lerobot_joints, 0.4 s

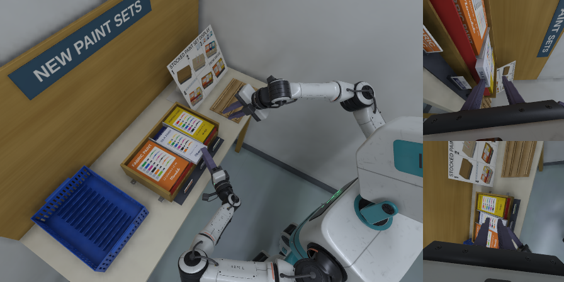R joints 114 10 -91 72 -92 74 -46, 615 39 327, 53 21 -82, -76 -30 -57, 22. L joints 74 48 -111 113 -33 -59 30, 608 155 123, 97 -22 -12, 13 5 99, 51. Torso joints 394. Base. Camera 228 473 1057, 38 -35 -85, -61 -79 5
{"right_j1.pos": 113.7, "right_j2.pos": 9.7, "right_j3.pos": -91.3, "right_j4.pos": 72.5, "right_j5.pos": -92.1, "right_j6.pos": 73.6, "right_j7.pos": -45.9, "right_grip.pos": 17, "left_j1.pos": 73.9, "left_j2.pos": 48.5, "left_j3.pos": -111.4, "left_j4.pos": 112.6, "left_j5.pos": -32.7, "left_j6.pos": -59.3, "left_j7.pos": 30.1, "left_grip.pos": 39, "t1.pos": 394.1, "forward.pos": 0.0, "left.pos": 0.0, "turn_left.pos": 0.0}

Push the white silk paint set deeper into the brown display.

{"right_j1.pos": 113.7, "right_j2.pos": 9.7, "right_j3.pos": -91.3, "right_j4.pos": 72.5, "right_j5.pos": -92.1, "right_j6.pos": 73.6, "right_j7.pos": -45.9, "right_grip.pos": 17, "left_j1.pos": 74.1, "left_j2.pos": 48.4, "left_j3.pos": -111.0, "left_j4.pos": 111.1, "left_j5.pos": -32.6, "left_j6.pos": -57.8, "left_j7.pos": 30.6, "left_grip.pos": 39, "t1.pos": 394.1, "forward.pos": 0.0, "left.pos": 0.0, "turn_left.pos": 0.0}
